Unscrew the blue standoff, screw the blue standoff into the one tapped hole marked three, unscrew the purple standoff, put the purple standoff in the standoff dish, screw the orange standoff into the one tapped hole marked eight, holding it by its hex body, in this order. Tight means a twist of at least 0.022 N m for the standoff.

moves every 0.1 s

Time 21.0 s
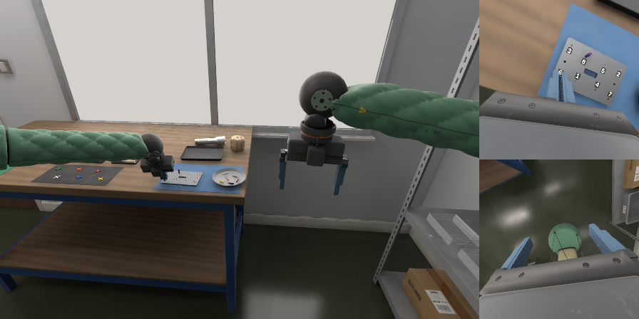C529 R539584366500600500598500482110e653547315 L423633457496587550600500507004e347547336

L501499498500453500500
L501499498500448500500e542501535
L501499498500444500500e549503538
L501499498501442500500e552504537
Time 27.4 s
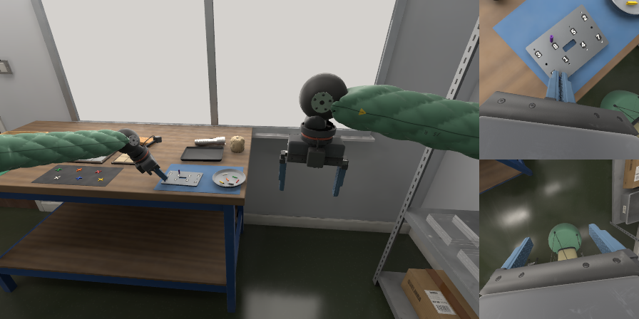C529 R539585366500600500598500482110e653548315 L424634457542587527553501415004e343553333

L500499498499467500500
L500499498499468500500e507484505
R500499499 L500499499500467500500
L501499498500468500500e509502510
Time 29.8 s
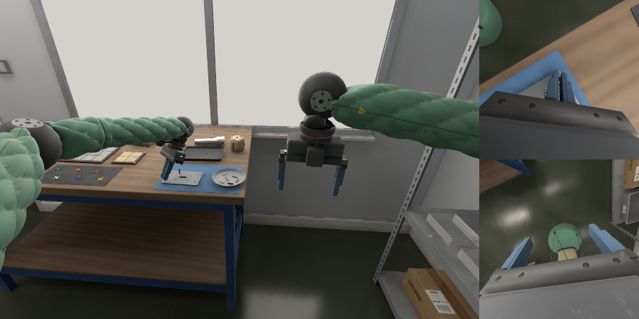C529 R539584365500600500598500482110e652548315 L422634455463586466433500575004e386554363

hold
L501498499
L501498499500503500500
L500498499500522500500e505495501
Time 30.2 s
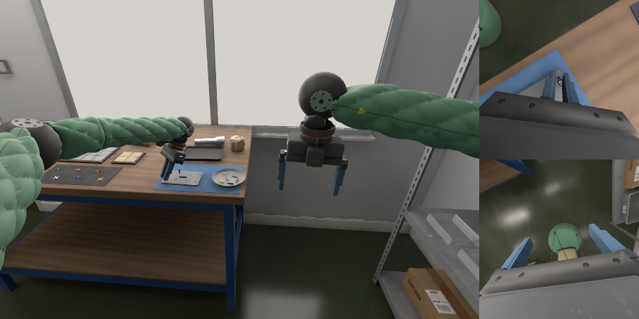C529 R539584365500600500598500482110e652548315 L422634455461587468437501578013e386554363

L500498499501544500500
L500497499501557500500e483488492
L499497500500558500500
L499498500500558500500e472491484
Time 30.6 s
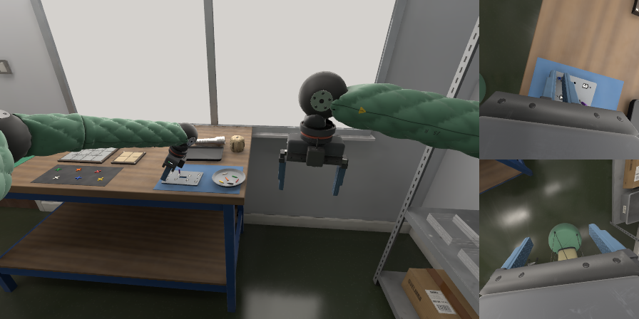C529 R539584365500600500598500482110e652547315 L422633456450587502503500600013e375547357

L500499500500559500500
L501498501500559500500e465497477
L502499500499558500500
L502498500500555500500e467504475
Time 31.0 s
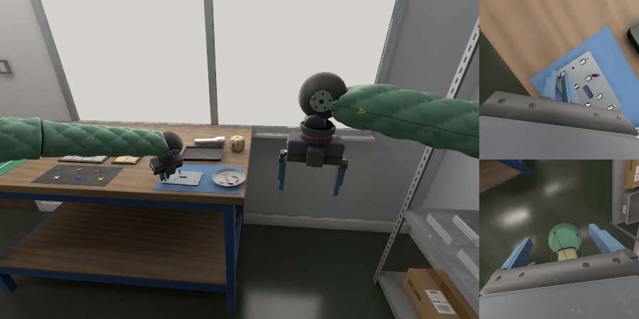C529 R539584366500600500598500482110e653548315 L423634456469587539578501562013e359544346

L501499499500552499500
L501498499500546499500e478506482
L501498500500540499500e487499488
L502498500500536499500
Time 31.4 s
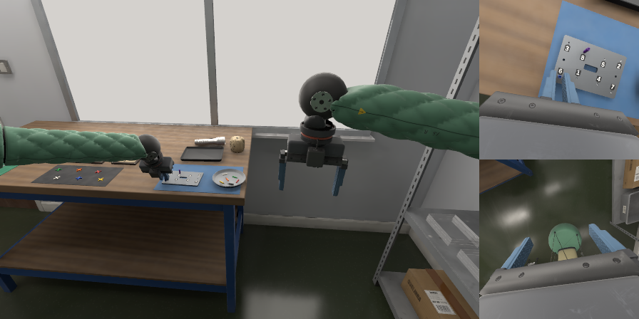C529 R539584366500600500598500482110e653548315 L423634457501587550600500497013e347545335

L501498499500534500500
L500498499500534500500
L501499498500532499500
L501498499500532499500
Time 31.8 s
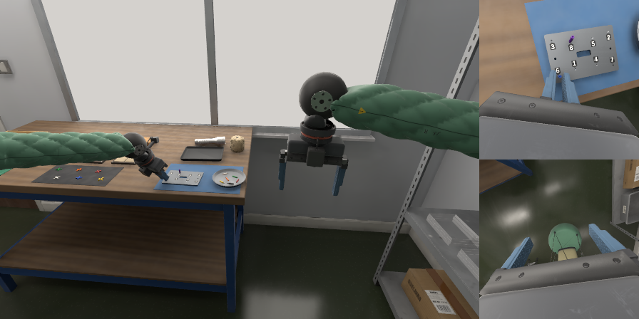C529 R539584366500600500598500482110e653548315 L424634456528587542583500445013e342549331

L502498498500533500500
L502497498500533500500
L502498498500534500500
L502498498500535500500
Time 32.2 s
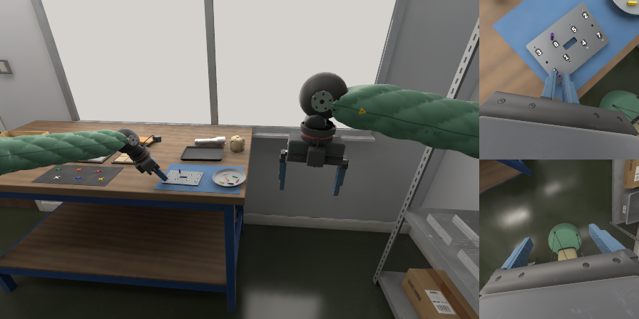C529 R539584366500600500598500482110e653548315 L424634456544587524547500412013e342556332

L502498498500538500500e523516524
L501498498500542500500
L501497498500545500500e536513532
L500499497500549500500
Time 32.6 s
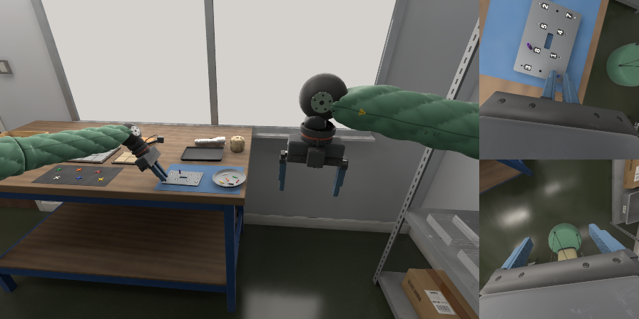C529 R539585366500600500598500482110e653548315 L424634456550587498496500400013e351561340

L501497497501554500500e553512542
L501499497500556500500
L501497498500558501500e566505541
L500497497500560501500
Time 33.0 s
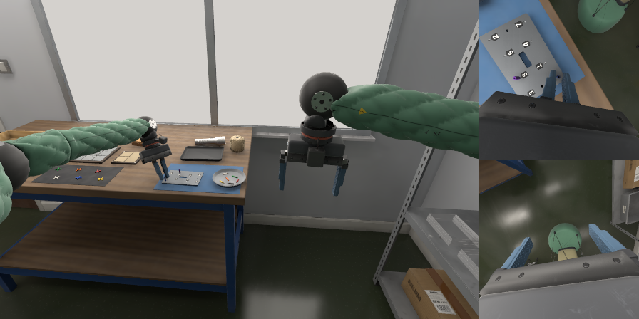C529 R539584365500600500598500482110e653548314 L424634455529586459418501443013e371563355

L499496498500554501487e559499530
L499497498500533501500e540502519
hold
R499498498
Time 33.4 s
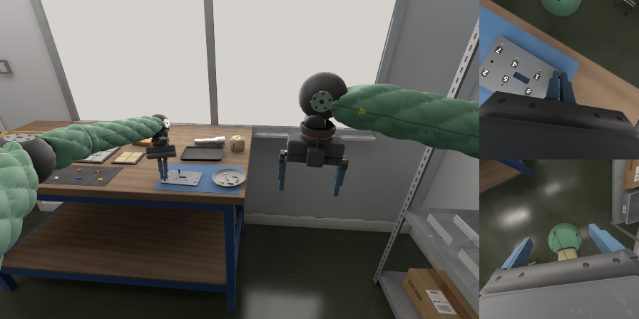C529 R539584365500600500598500481110e652548315 L423634455511586451402501479004e381562361

R500499498 L501498499500495501500
R501499499 L501498499501474501500
L501498499501453501500e475507487
L499497499500442500500
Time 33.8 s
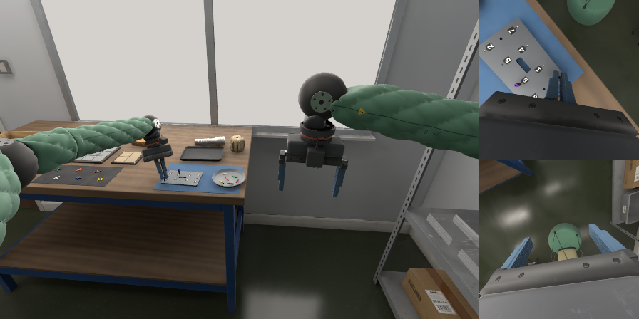C529 R539585365500600500598500482110e652548315 L423634455531587461422500438004e373563356

R500498498 L501497499500441500500e459502474
L501497500501443500500
R502499499 L501497500501445500500e462497471
L501498500500449500500
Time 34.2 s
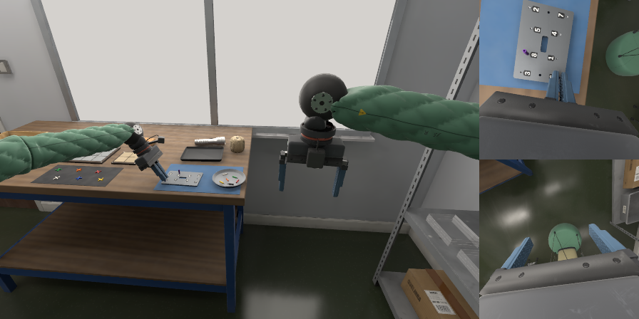C529 R539585365500600500598500482110e653548315 L424634456549587492483500401004e353562342

L501497500500453500500
L500497500500457500500e485490485
L500497500501461500500
L500497499501464500500
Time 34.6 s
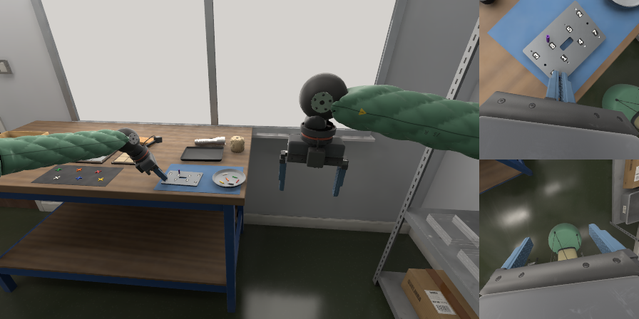C529 R539585366500600500598500482110e653548315 L424634456543587525550500414004e343557333

L500498499500466500500e500487499
L500497499500466500500
L500497499500467500500
R500498499 L500498499500467500500
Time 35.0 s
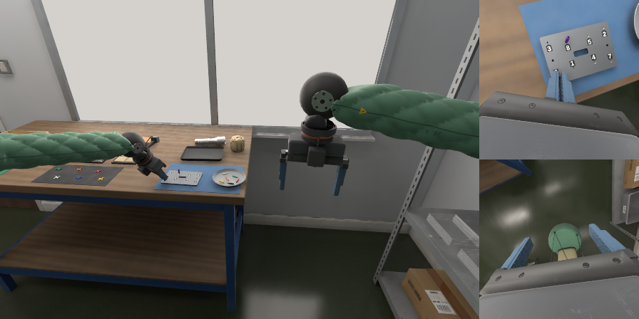C529 R539584366500600500598500482110e653548315 L424634457528587541582500443004e342550331

L500498499500466500500
L501497499500465500500
L501497499500464500500
L500498498500464500500
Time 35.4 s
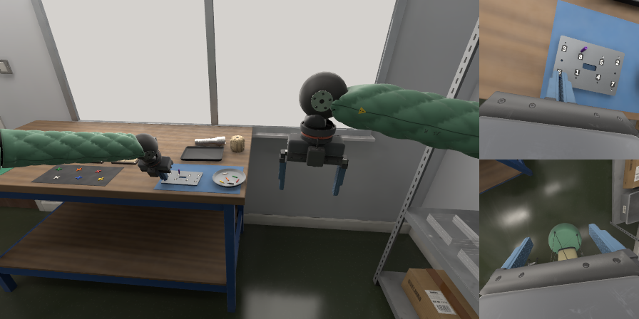C529 R539584366500600500598500482110e653548315 L423633457502587550600500497004e345547334

L500498498500460500500
L499498499500454500500e534497530
L500498499500449501500
L501497498500445501500e547502537
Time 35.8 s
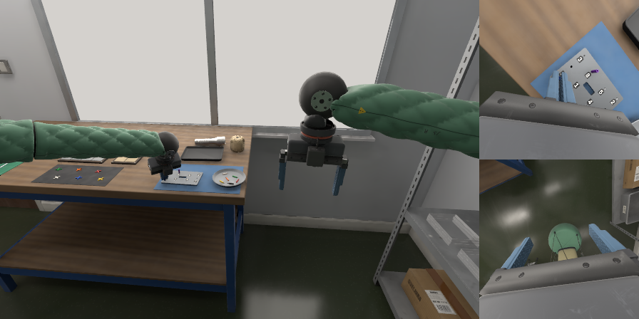C529 R539584366500600500598500482110e653548315 L423633457474587542585500553004e356545344

R501499499 L501498497500442500500e551504537
L501497497500441500500
L501498496500441500500e550515532
R500498498 L501498496500441500500e549519530
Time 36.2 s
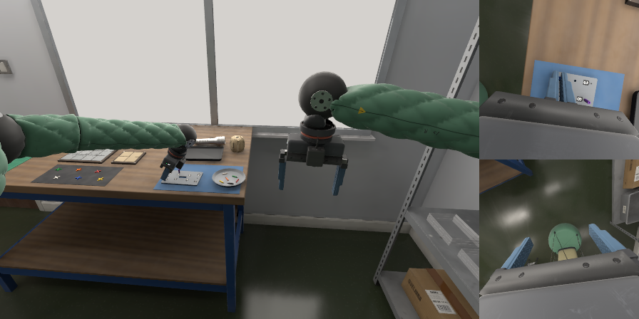C529 R539584366500600500598500482110e652548315 L422634456450587503504500600004e373547356

L501497496500441500500e545520525
L502498496500441500500e541523521
L503497497500451500500
L502497498500475500500
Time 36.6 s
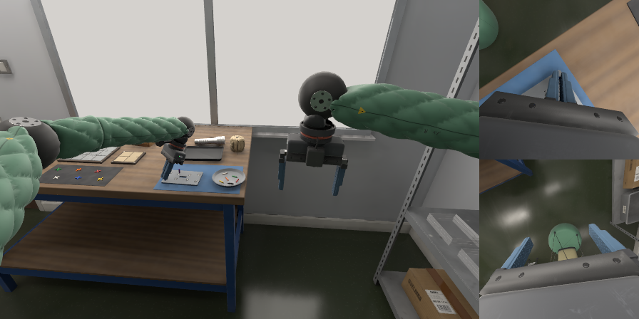C529 R539584365500600500598500481110e652548315 L422634455462587467435500576004e385553362

L501498498500494500500
hold
L501497498500500500500
L501497499500500500510
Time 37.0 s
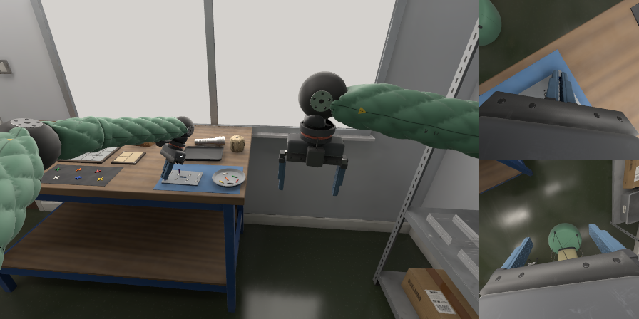C529 R539584365500600500598500482110e652548315 L422634455463587467434500575004e386554363

R501499499 L501498499500500500509
hold
hold
L500498499500511500500
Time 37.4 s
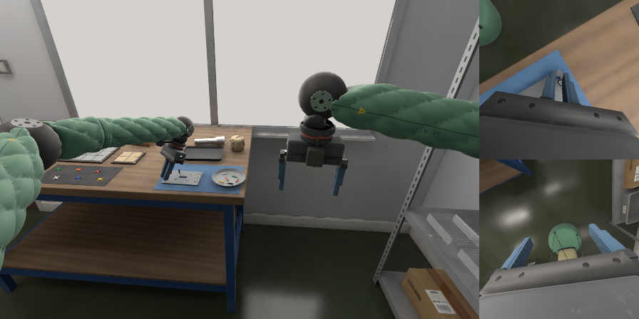C529 R539584365500600500598500482110e652548315 L422634455462587467435500576013e386554363

L499498499500534500500
L499497500500551500500e489488494
L499497500500557500500
L501497500500559500500e475489486
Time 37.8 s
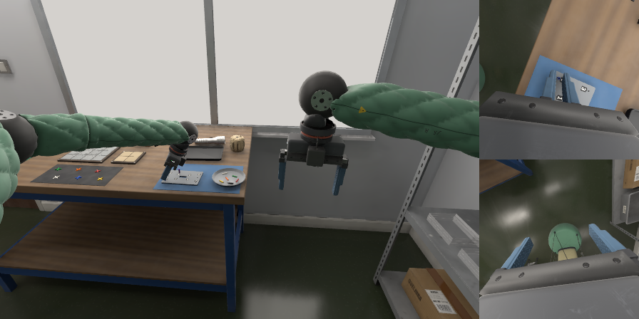C529 R539584365500600500598500482110e652547315 L422633456450587501503500600013e378548358

L500499500500560500500
L501499500500559500500e465497478
L501499500500559500500
L502498500500558500500e464503474
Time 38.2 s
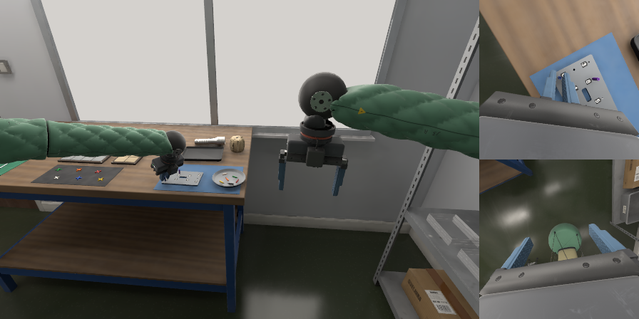C529 R539584366500600500598500482110e653548315 L423634456468586539579501562013e360546347

L501499500500554499500
L502498499500549499500e475505479
L501498499500543499500e484499485
L502497500500539499500
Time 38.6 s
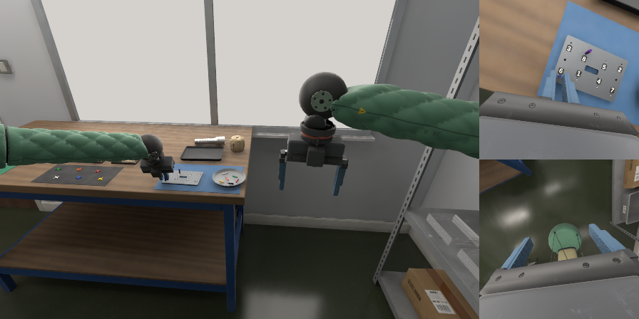C529 R539584366500600500598500482110e653548315 L423633456501587550600500497013e347545336

L501497500500536499500
L500499499500534500500e495508496
L501498499500534500500
L502497499500533500500
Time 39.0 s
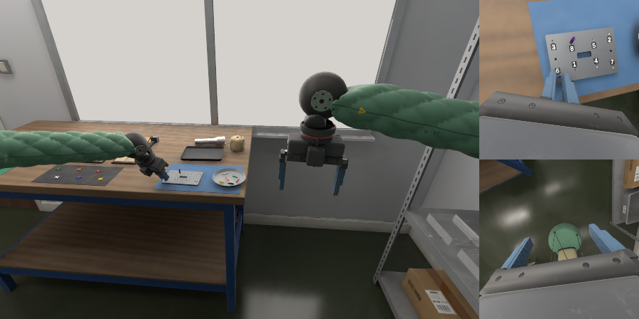C529 R539584366500600500598500482110e653548315 L424633457525587543586500449013e342548331

L501498498500532500500
L501498498500533500500
L502498498500534500500
L502498498500534500500
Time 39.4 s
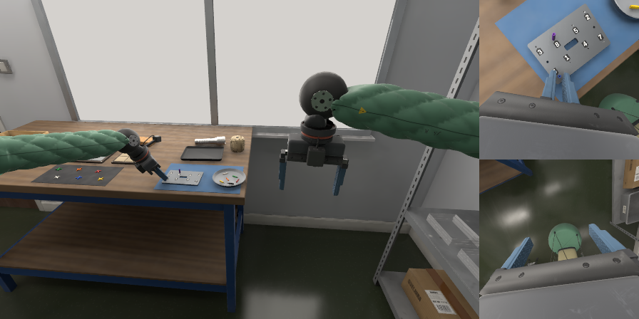C529 R539584366500600500598500482110e653548315 L424633456543587526552500414013e342554332

L502498498500537500500
L501498498500540500500e526517525
L501499498500543500500
L501498497500547500500e541512536
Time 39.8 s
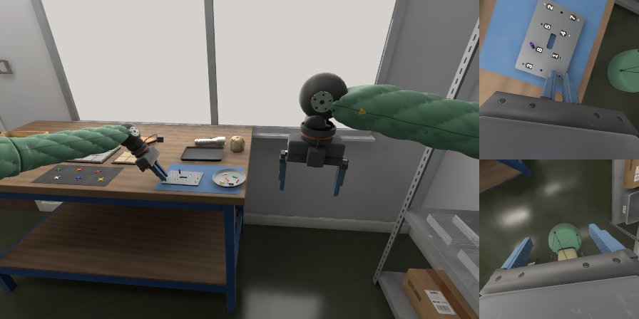C529 R539585366500600500598500482110e653548315 L424634456550587497494500400013e349561339

L501498497500552500500
L501497498500555500500e559509543
L501499497500558500500
L500497497500558501500e565506539
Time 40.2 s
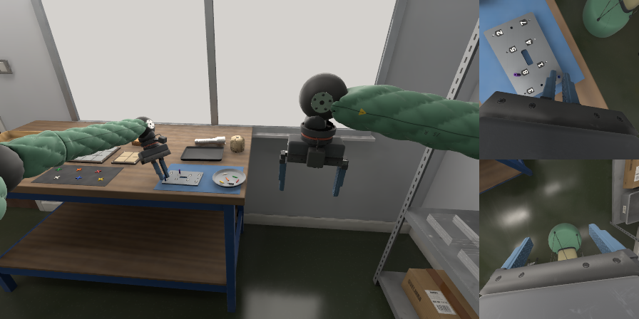C529 R539585365500600500598500482110e653548315 L424634455533586461423501437013e368564353

L499497497500558501487e564501535
L499496498500541501500
R500498498 L500496498500519501500
L497498498501505502500
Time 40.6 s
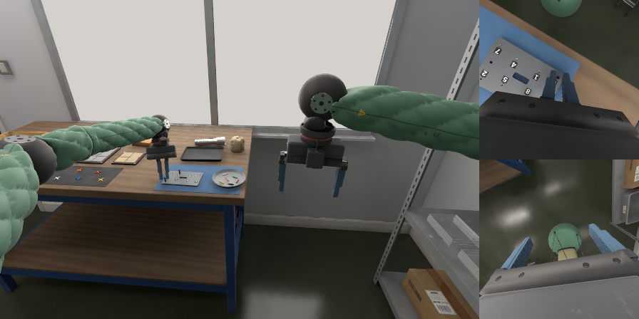C529 R539585365500600500598500481110e652548315 L423634455511586450402501480013e381563361

L500498499
hold
hold
L500498499
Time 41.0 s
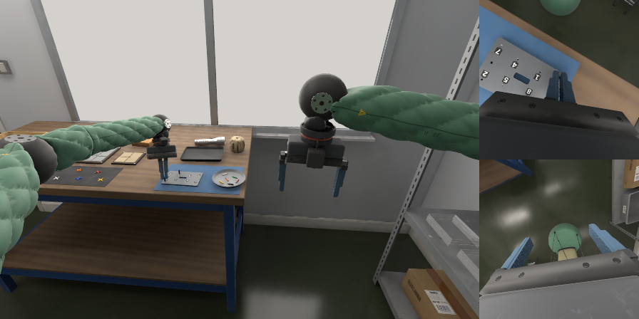C529 R539585365500600500598500481110e653548315 L423634455510586451402500480004e382563361

L500498499500499500500
L501498499500482500500
L502499499501459500500e481509490
R500498498 L500499498501446500500
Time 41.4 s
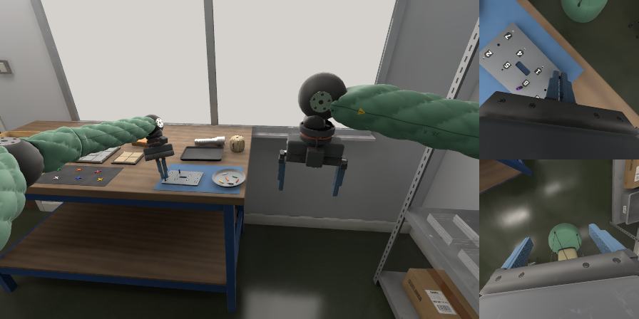C529 R538585365500600500598500482110e652548315 L423634455523587456411500454004e376563358

L499499498500441500500e458504475
L500499499499442500500
L500499500499444501500
R502500499 L501499500500447501500e467498474
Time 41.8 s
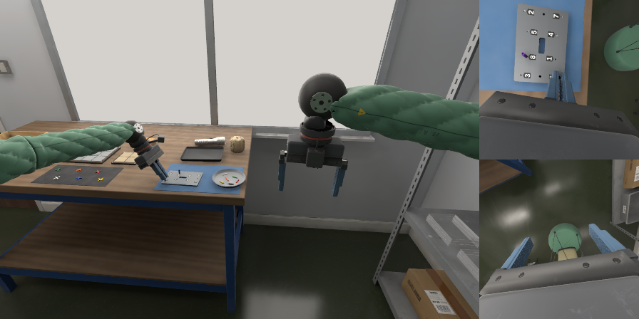C529 R539585366500600500598500482110e653548315 L424634456550587493485500401004e355563344

L501499499500452500500
Re497503503 L500499499500456500500e482490483
R501499499 L500499499499459500500
L500499499499463500500
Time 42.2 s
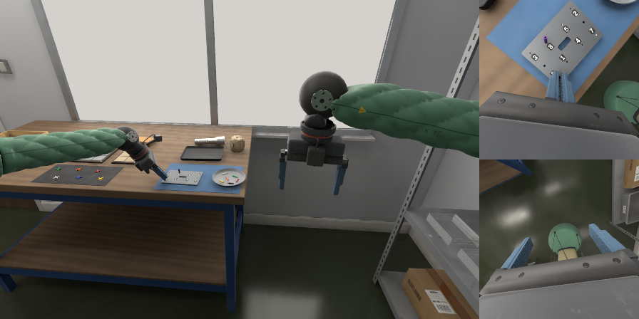C529 R539584366500600500598500482110e653547315 L424633457544586523546500411004e344557334

L500499498500465500500e498489498
L500499498500466500500
L500499498499467500500
L500499498499467500500e508487507
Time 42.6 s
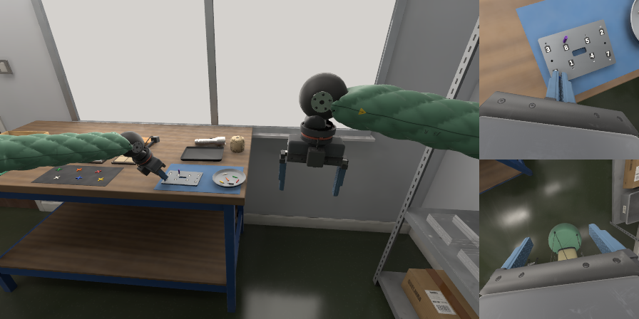C529 R539584366500600500598500482110e653548315 L424633457528586542583500444004e341552331

L500499498500467500500e511492511
L500499498500466500500
L501499499499466500500
L501499499499464500500
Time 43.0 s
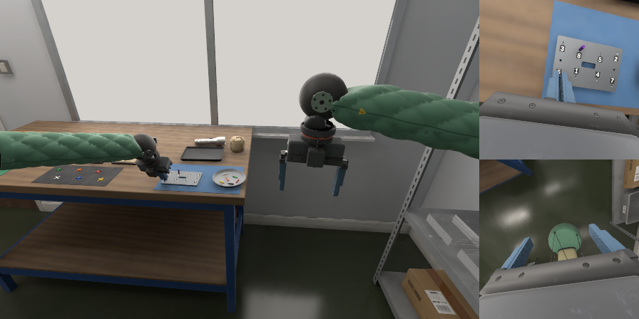C529 R539584366500600500598500482110e653548315 L423633457504587550600500491004e344548333

L501499499500462500500
L501499498500457500500e531497528
L501499498500451500500
L501499499500446500500e545502537
